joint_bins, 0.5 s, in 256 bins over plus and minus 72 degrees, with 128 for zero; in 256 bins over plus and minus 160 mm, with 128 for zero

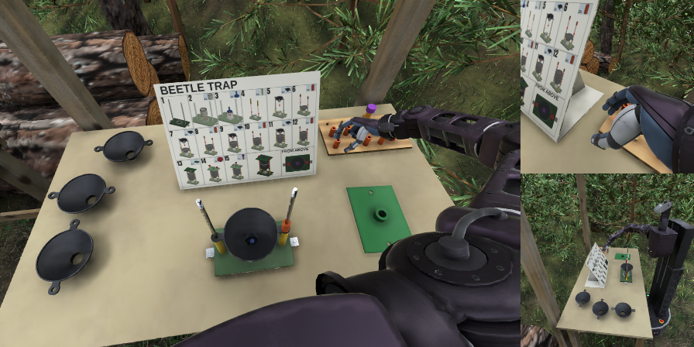R joints 46 76 -79 65 158 -37 -45, 457 -433 87, 3 55 -83, 100 -6 0, 43, tips 13 11 105, 20 67 105, 5 67 105, -9 34 56, -18 33 50. Torso joints 667. Base. Camera 115 -30 634, 51 -20 -84, -37 -93 0

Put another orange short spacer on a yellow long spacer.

119 115 151 101 115 122 139 136 128 128 128 128 128 128 128 128 128 128 128 128 128 128 128 127 128 128 128
